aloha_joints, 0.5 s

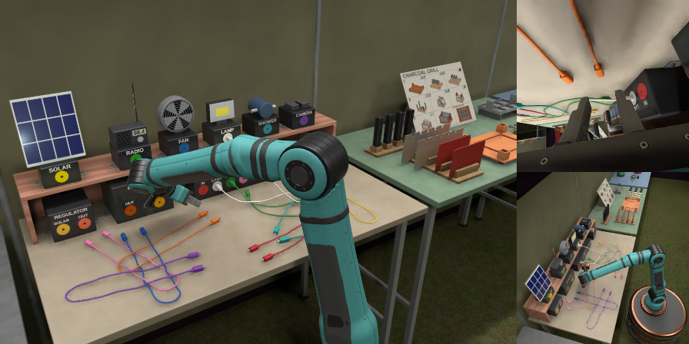R joints -40 9 103 -48 80 112, 661 287 75, 39 -62 -68, 84 54 0, 34. Base. Camera -638 446 819, 86 -25 -45, -28 -96 -1
[-0.692, 0.161, 1.806, -0.834, 1.393, 1.950, 0.31, 0.000, 0.000, 0.000]

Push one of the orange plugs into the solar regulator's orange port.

[-0.656, 0.173, 1.839, -0.840, 1.342, 1.964, 0.31, 0.000, 0.000, 0.000]
